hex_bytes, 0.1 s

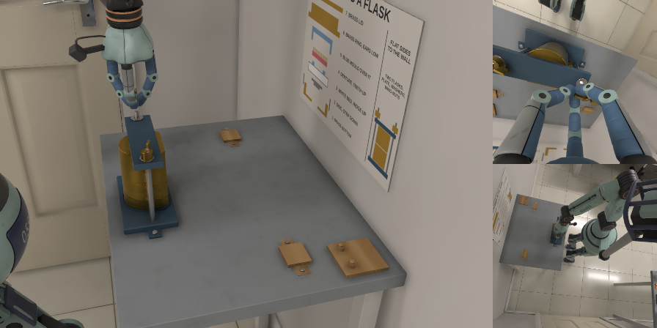R -200 406 876, -1 100 9, -8 -9 99, 0, tips 0 -7 146, 8 4 146, -8 4 146. Base. Camera 605, 1 53 85, 100 -3 0

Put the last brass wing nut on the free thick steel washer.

7FC7F981A800800800FFF800800800800800800800800800800800800
